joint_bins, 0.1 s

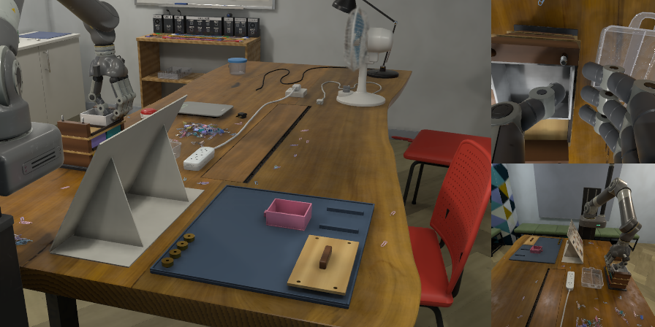R joints -29 52 -26 75 1 70 72, 706 136 147, -1 -5 -100, 0 -100 5, 18, tips 0 -22 176, 30 19 178, 0 20 178, -30 19 178. Torso joints 751. Base. Camera -765 -787 609, 89 30 -35, 32 -95 0

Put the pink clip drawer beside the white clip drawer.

128 126 127 128 127 130 127 30 128 128 128 128 128 128 128 128 128 128 128 128 128 128 128 128
